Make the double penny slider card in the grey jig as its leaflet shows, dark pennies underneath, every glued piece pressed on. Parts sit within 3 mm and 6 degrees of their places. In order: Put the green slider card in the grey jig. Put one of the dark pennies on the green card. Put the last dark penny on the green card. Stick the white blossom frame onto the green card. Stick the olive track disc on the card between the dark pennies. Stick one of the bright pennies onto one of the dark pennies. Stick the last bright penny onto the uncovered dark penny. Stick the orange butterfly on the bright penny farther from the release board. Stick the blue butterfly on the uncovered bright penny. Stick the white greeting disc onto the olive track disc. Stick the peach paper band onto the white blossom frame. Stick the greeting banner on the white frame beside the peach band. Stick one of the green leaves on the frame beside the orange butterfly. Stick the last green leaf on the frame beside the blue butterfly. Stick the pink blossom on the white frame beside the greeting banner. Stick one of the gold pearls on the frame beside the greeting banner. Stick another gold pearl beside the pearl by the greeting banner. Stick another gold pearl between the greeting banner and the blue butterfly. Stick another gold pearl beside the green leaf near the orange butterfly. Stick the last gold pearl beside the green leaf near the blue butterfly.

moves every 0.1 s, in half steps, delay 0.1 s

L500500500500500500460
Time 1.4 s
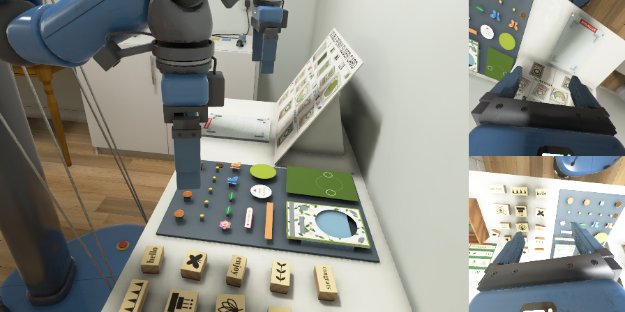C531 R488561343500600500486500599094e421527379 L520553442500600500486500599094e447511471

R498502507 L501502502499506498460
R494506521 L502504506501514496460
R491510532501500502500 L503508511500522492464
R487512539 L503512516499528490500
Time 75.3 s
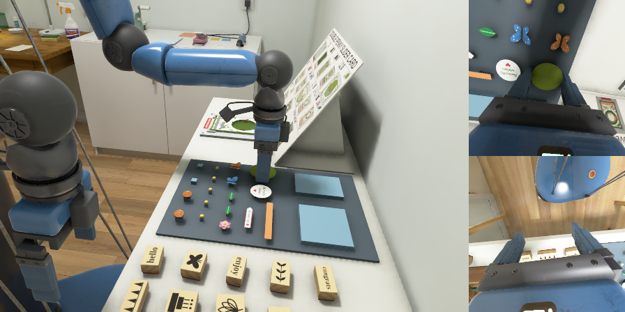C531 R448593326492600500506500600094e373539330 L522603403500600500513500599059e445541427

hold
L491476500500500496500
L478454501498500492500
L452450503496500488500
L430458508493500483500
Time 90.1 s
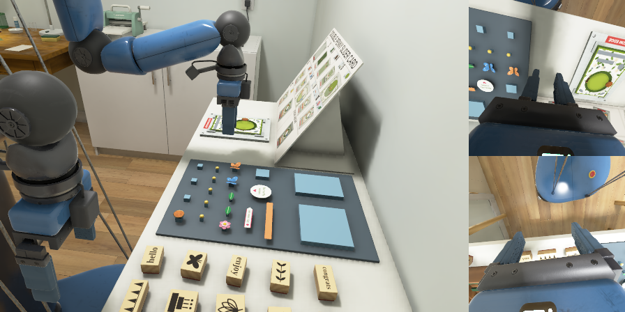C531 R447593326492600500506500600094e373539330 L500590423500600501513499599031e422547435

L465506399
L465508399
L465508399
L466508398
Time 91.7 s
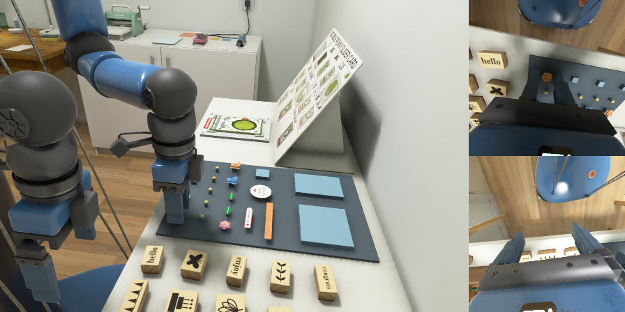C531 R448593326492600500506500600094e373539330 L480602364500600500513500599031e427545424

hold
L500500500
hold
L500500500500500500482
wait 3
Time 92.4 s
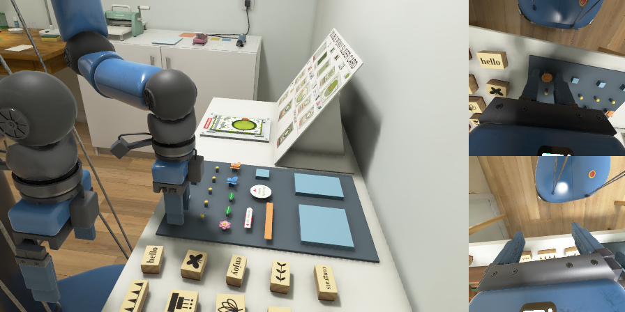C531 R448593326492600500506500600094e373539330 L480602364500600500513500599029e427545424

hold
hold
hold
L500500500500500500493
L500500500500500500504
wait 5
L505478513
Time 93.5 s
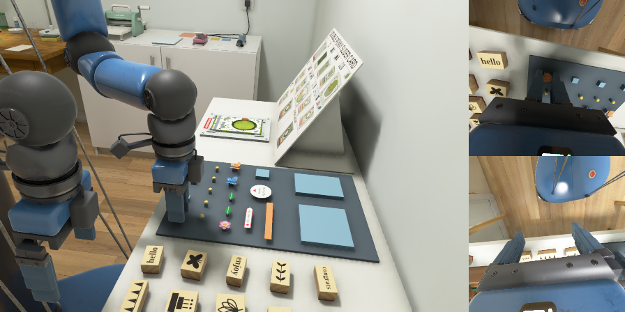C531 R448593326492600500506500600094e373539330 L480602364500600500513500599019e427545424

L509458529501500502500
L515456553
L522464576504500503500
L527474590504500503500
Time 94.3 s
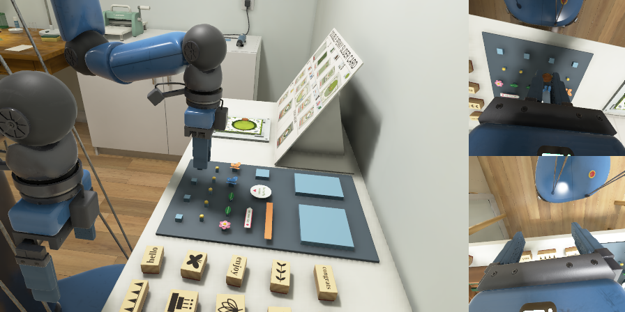C531 R448593326492600501506500600094e373539330 L490590397497600501513500599019e422547433

L531494597501500502500
L532496599
L534500598
L534504598500500500500
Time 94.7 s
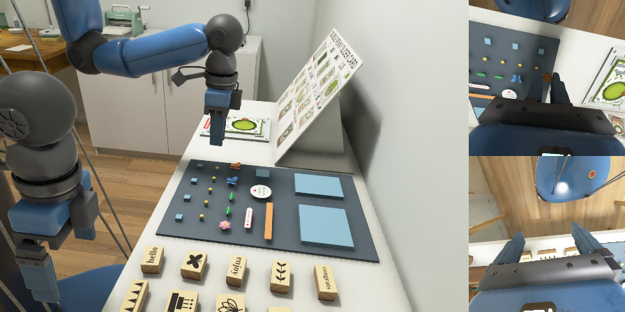C531 R447593326492600501506500600094e373539330 L497589418496600500513500599019e423547434

L535508597499500498500
L535512597
L535516597501500497500
L533522593502500495500
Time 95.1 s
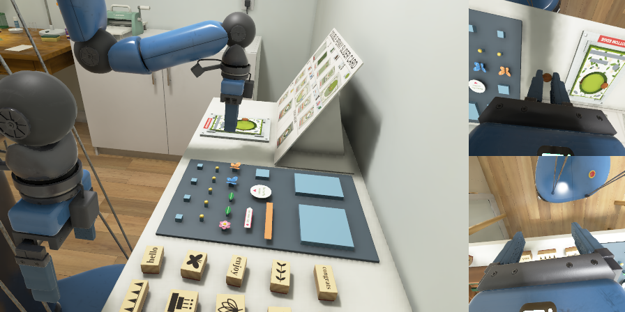C531 R448593326492600501506500600094e373539330 L504592439496600499513502599019e428546436

L533526589502500495500
L529532577503500496500
L524534562503500496500
L513532538
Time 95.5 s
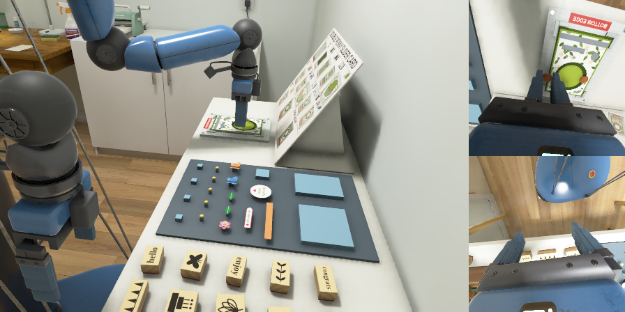C531 R448593326492600500506500600094e373539330 L510599456499600499513501599019e433545440

L508526519
L504516507
hold
hold
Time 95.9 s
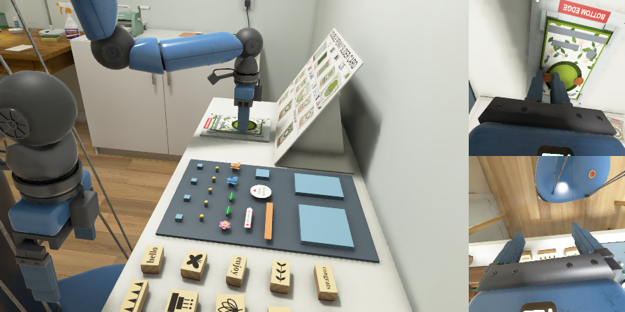C531 R448593326492600500506500600094e373539330 L511602459500600500513500599019e434545440

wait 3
L499502498
L499504498
L500506500
L500506500
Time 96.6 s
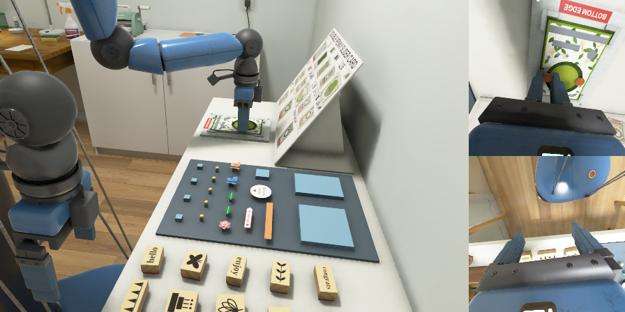C531 R448593326492600500506500600094e373539330 L511603459500600500513500599019e434545440

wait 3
L500500500500500500510
L500500500500500500506
hold
hold
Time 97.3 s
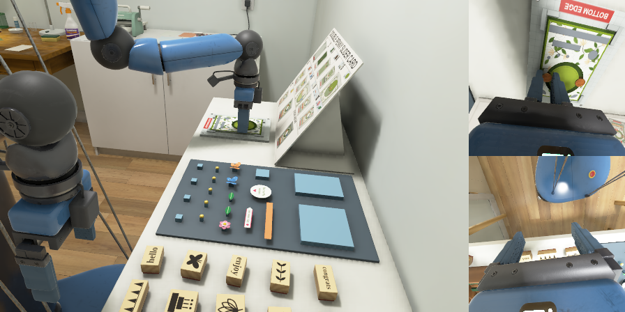C531 R448593326492600500506500600094e373539330 L511604459500600500513500599023e434545440

hold
hold
L498496501
L498490501
L499490489
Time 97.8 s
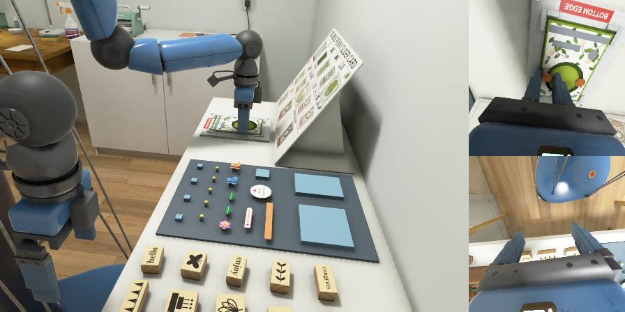C531 R448593326492600500506500600094e373539330 L511603459500600500513500599025e434545440

L498496474
L495502473
L497506486
L501506497
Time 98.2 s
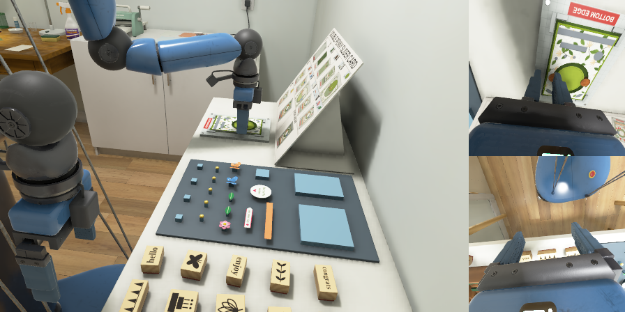C531 R448593326492600500506500600094e373539330 L511603454500600500513500599025e432545439

hold
hold
L500476496499508498509
L499450489499516498500
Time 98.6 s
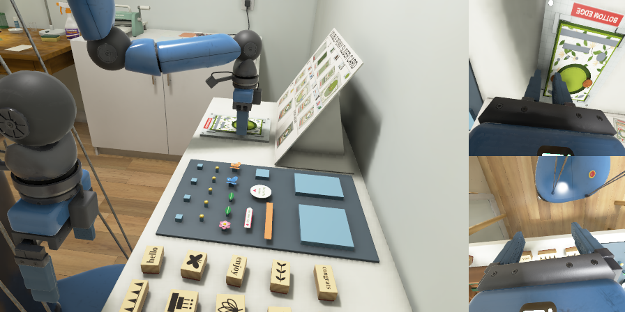C531 R447593326492600500506500600094e373539330 L510602454500600500513500599025e432545439

L499440480499524498500
L496446471502534499500
L494456463502538499500
L493466461500536500500
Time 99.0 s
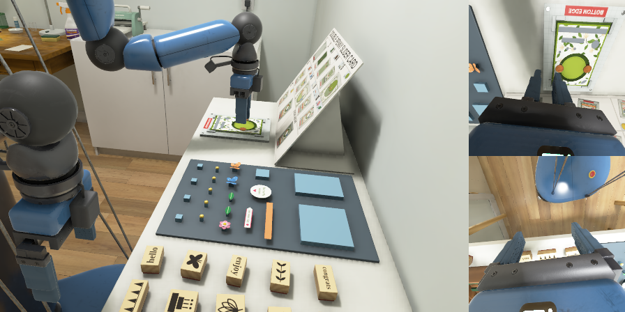C531 R448593326492600500506500600094e373539330 L510590449502600501534499594027e431546438

L495474460500538500500
L495480460500538500500
L495484460500536500500
L496486459500536500500
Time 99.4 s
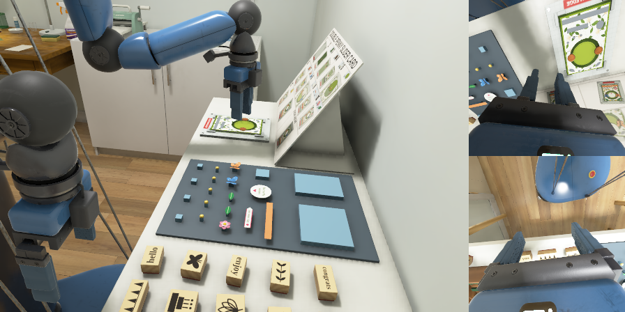C531 R448593326492600500506500600094e373539330 L509585440502600500560498580034e430546436

L496490459500538500500
L496496459500538500500
L496500459500538500500
L497502461500536500500
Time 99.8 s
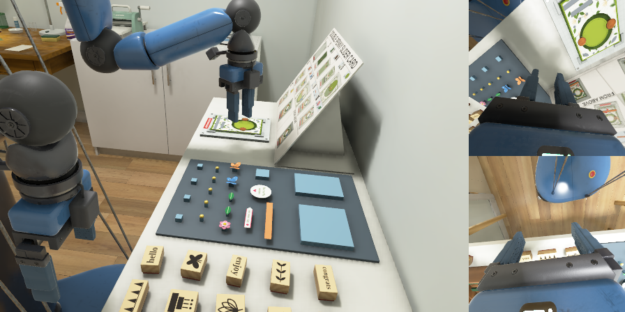C531 R448593326492600500506500600094e373539330 L508583430502600500580498559034e430546435

L496504459500536500500
L496506459498538501500
L496510459498538501500
L498514458500536500500
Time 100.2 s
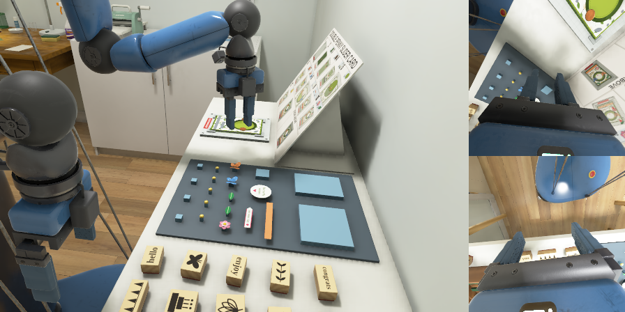C531 R448593326492600500506500600094e373539330 L507584421502600500594498534034e430546434

L496520459500536500500
L496528459501538502500
L496538462501538502500
L497546465500534500500
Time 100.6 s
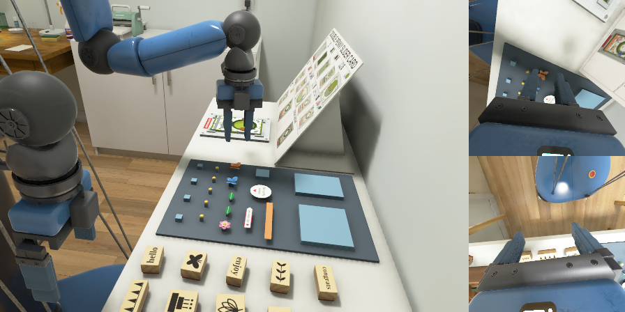C531 R448593326492600500506500600094e373539330 L506590412501600500600499505034e430546432

L496548475498526501500
L498544488498516501500
L500534496500508500500
L499522498
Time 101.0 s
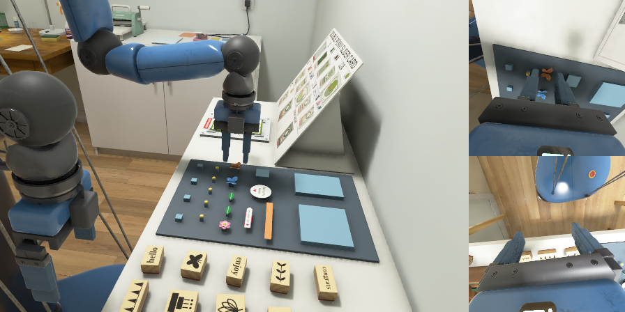C531 R448593326492600500506500600094e373539330 L506600408500600500599500488034e430546432

L500512500
L500508500
hold
hold
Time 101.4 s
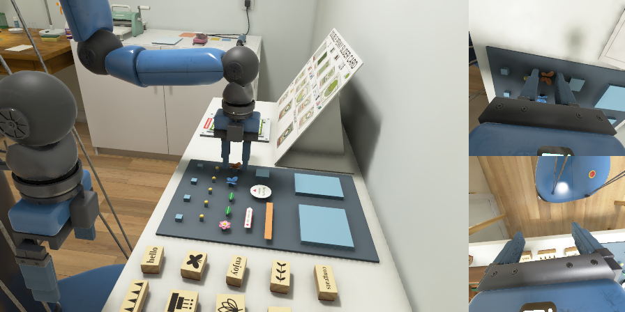C531 R448593326492600500506500600094e373539330 L506603407500600500599500487034e430546432

hold
L500500500500500500482
hold
hold
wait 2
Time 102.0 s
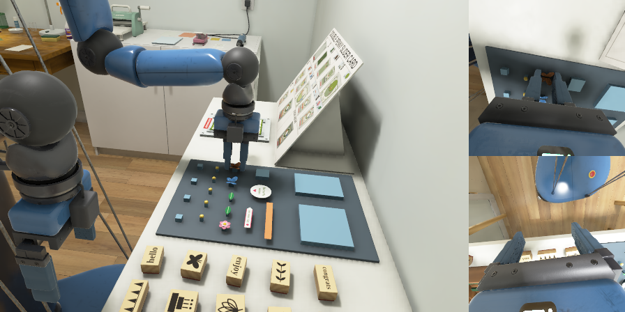C531 R448593326492600500506500600094e373539330 L506603407500600500599500487023e430546432

hold
L500500500500500500493
L500500500500500500504
hold
L500498500
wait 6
L501478511
L502458526501500502500
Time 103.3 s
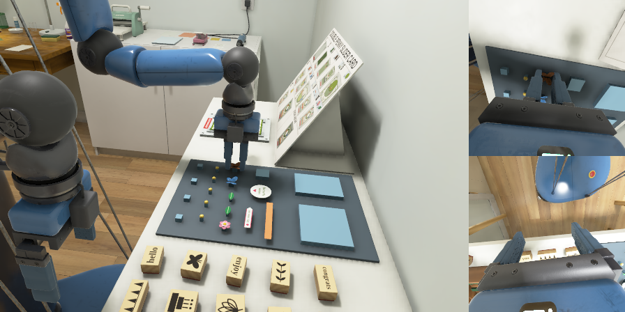C531 R448593326492600501506500600094e373539330 L506601408500600500599500487023e430546432

L505458552500500504500
L509466577501500506500
L510476592501500506500
L508484597500500504500
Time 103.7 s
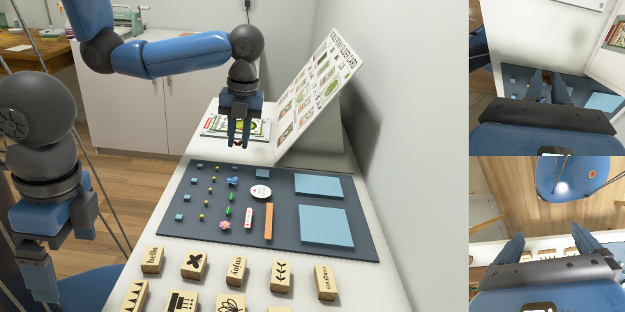C531 R447593326492600501506500600094e373539330 L508593424496600500599504487023e431545434

L509490599
L509492599501500502500
L509498599
L509506599499500498500
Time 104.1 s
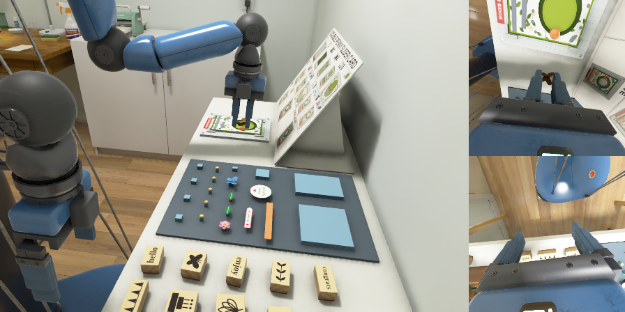C531 R447593326492600501506500600094e373539330 L510591446495600499599505487023e434545438

L512512600500500496500
L514514599502500495500
L514518590503500496500
L511522576503500496500
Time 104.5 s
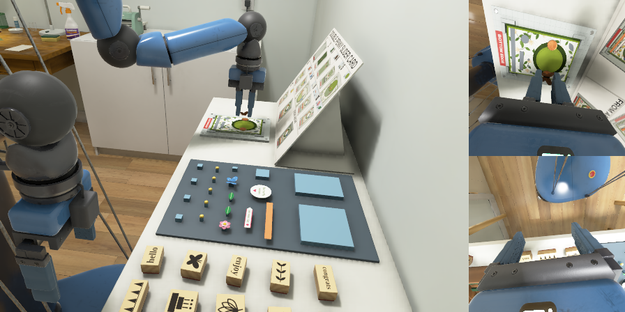C531 R448593326492600501506500600094e373539330 L512595467498600498599502488023e438544443

L508524554504500495500
L506528533503500496500
L504524516
L500518504
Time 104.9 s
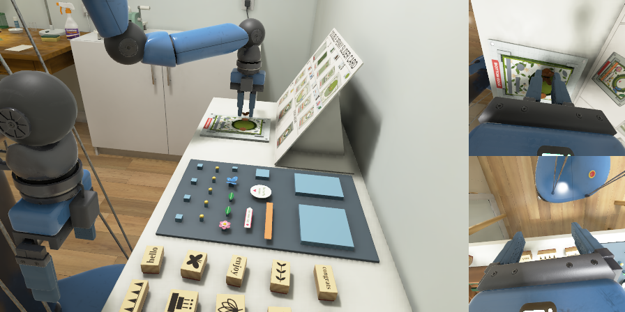C531 R448593326492600500506500600094e373539330 L514600475500600499599500488023e440543446

L499514498
L499510498
L500504500
hold
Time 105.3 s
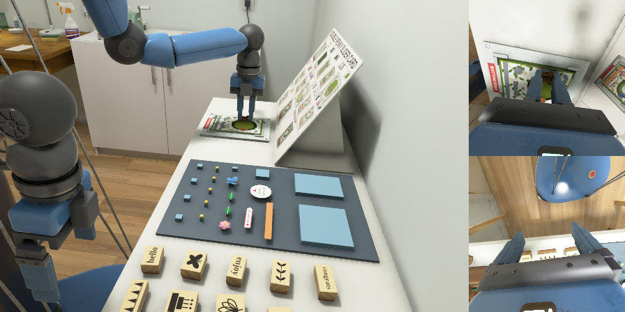C531 R448593326492600500506500600094e373539330 L513603475500600500599500488023e439543445

hold
L500500500500500500510
L500500500500500500507
hold
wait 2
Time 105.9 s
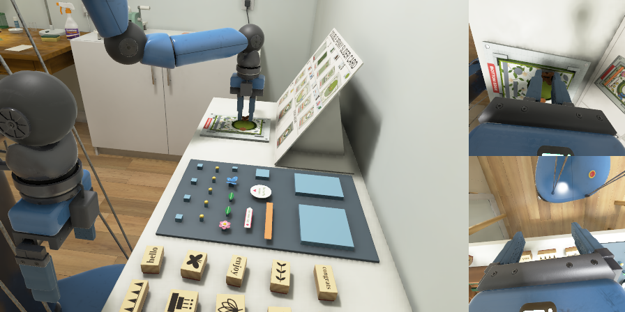C531 R448593326492600500506500600094e373539330 L513603475500600500599500488030e440543445

hold
L500496500
L500488500
L494486501
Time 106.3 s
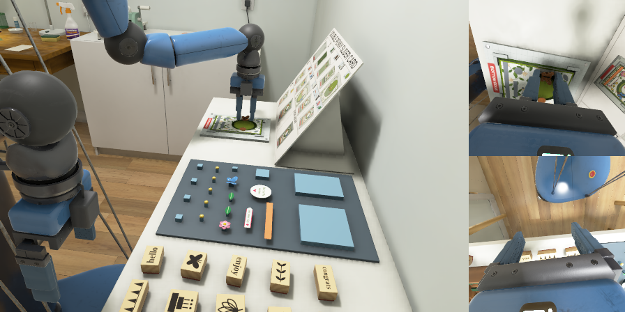C531 R448593326492600500506500600094e373539330 L513602475500600500599500488030e440543445

L481490503
L474496502
L474502502
L481506503
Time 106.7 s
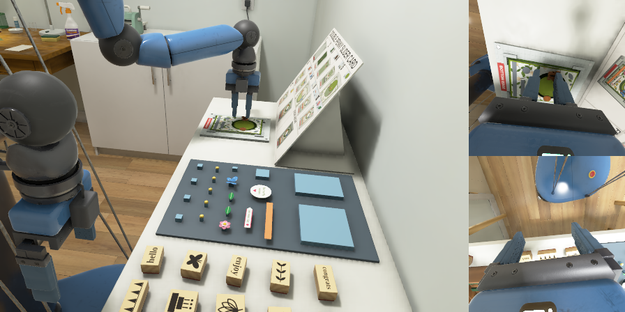C531 R448593326492600500506500600094e373539330 L509601476500600500599500488030e436544444

L492508502
L497508499
hold
hold
L500482487500500500505
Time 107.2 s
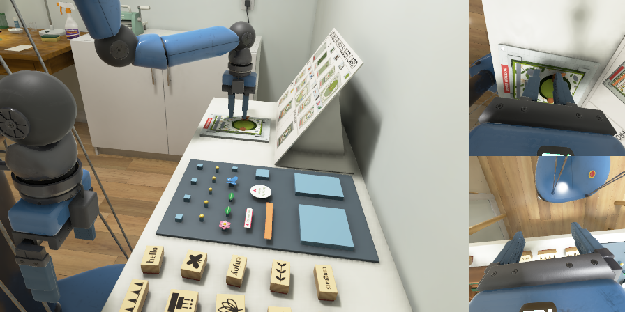C531 R447593326492600501506500600094e373539330 L508601476500600500599500488030e435544444

L498462470
L497458443
L495468417
L494480404
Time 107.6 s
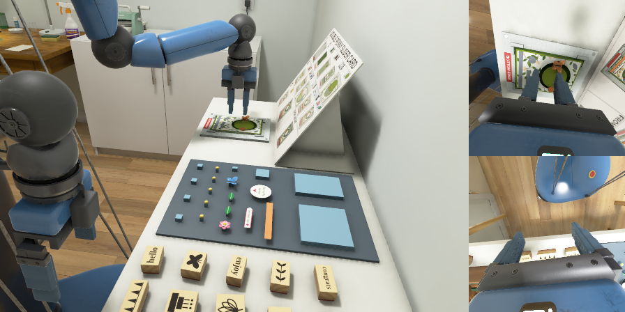C531 R448593326492600500506500600094e373539330 L507594467501600500599499488035e431545440

L494486399
L495490396
L498494397
L498498397
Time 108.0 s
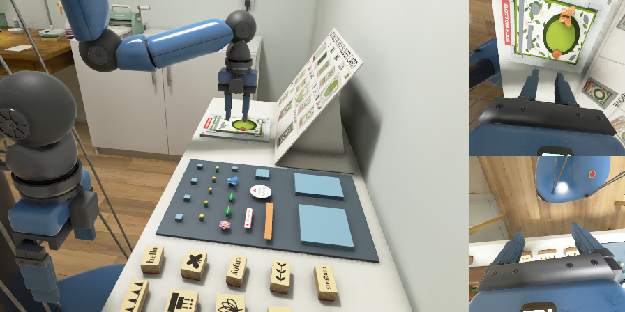C531 R448593326492600500506500600094e373539330 L506591444500600501599500488035e427546437

L499500396
L497504395
L497508395
L498512397
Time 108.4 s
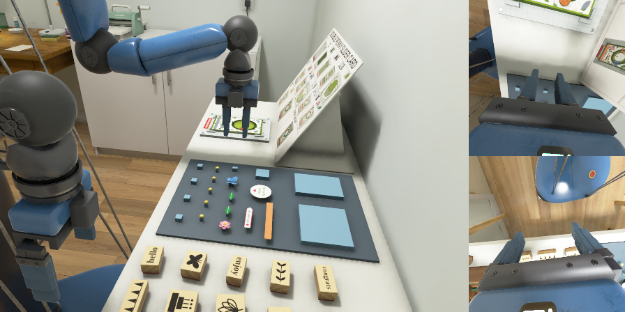C531 R448593326492600500506500600094e373539330 L505592421500600501599500488035e428546434

L496514398
L495518405
L497522418
L498526440
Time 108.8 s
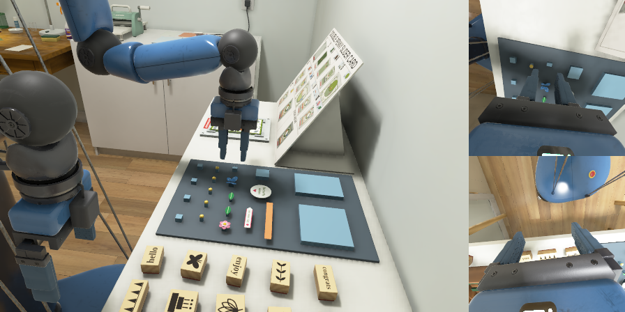C531 R448593326492600500506500600094e373539330 L504595400500600501599500488035e431545429

L500526462
L500524482
L500520496
L500514500
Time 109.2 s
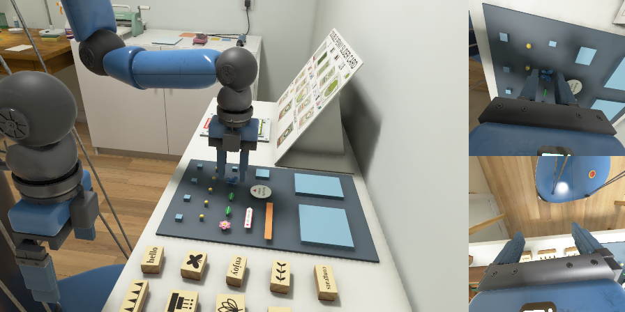C531 R448593326492600500506500600094e373539330 L504601393500600500599500488035e432545428

L500508500
L500504500
hold
hold
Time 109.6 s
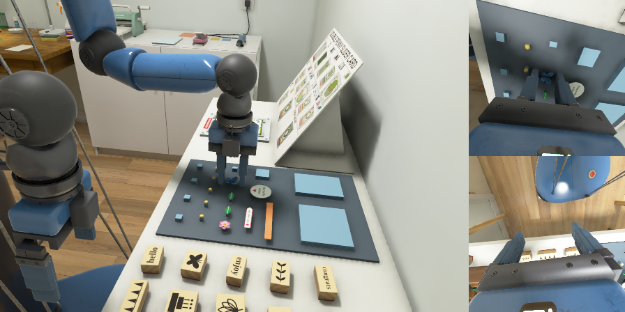C531 R448593326492600500506500600094e373539330 L504603393500600500599500488035e432545428

L500500500500500500482
hold
hold
hold
hold
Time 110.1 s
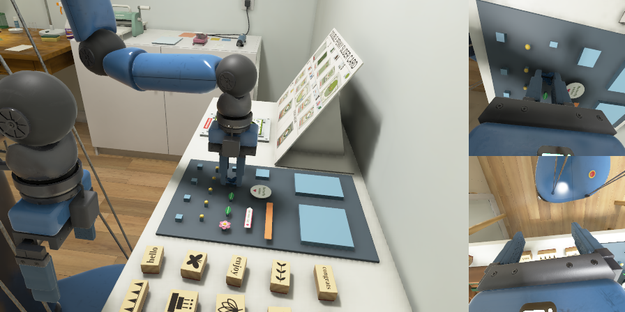C531 R447593326492600500506500600094e373539330 L504603393500600500599500488023e432545428

hold
L500500500500500500493
L500500500500500500504
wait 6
L499478512501500502500
L502456526
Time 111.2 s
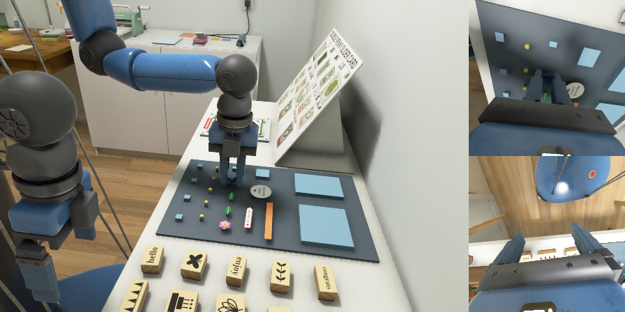C531 R448593326492600501506500600094e373539330 L504601394500600500599500488023e432545428

L506456549502500504500
L507466573502500508500
L510476587502500508500
L512484595501500506500
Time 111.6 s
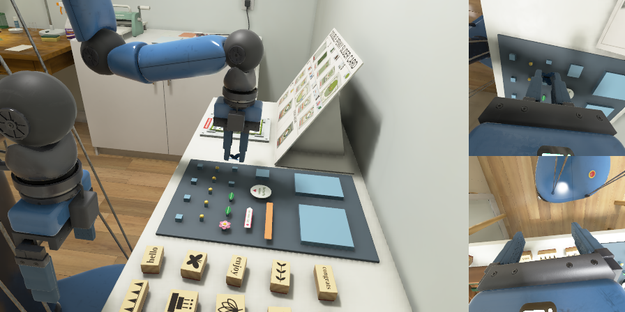C531 R447593326492600501506500600094e373539330 L506593408496600501599504488023e433545431

L511488598
L510492596
L510500596500500500500
L510506596499500498500
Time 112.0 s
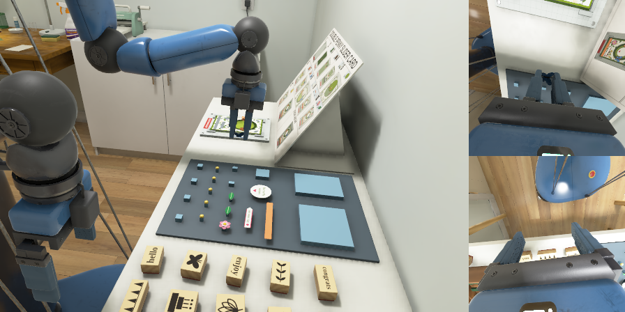C531 R448593326492600501506500600094e373539330 L508591430494600500599506488023e433545435

L510512596500500496500
L512516595502500495500
L512518587501500493500
L510520574501500493500
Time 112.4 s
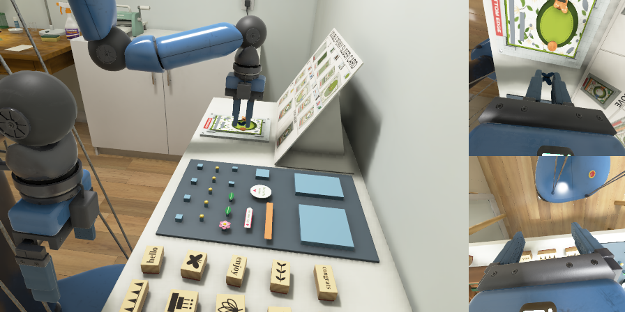C531 R448593326492600501506500600094e373539330 L510595450498600499599502488023e433545439

L506526554
L503528532503500496500
L503524514
L502520504
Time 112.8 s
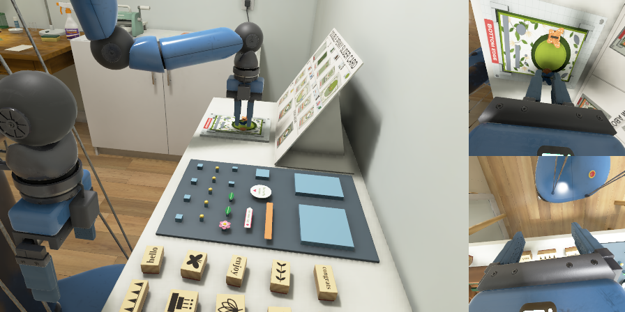C531 R448593326492600500506500600094e373539330 L511600459500600499599500488023e433545440

L500514500
L499508498
L500504500
hold
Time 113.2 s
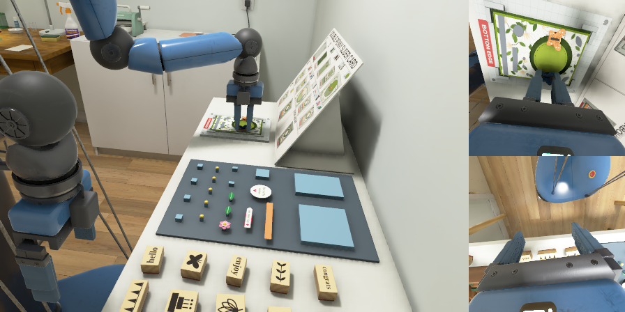C531 R448593326492600500506500600094e373539330 L511603459500600500599500488023e433545440

L500500500
hold
L500500500500500500510
L500500500500500500507
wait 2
L500498500
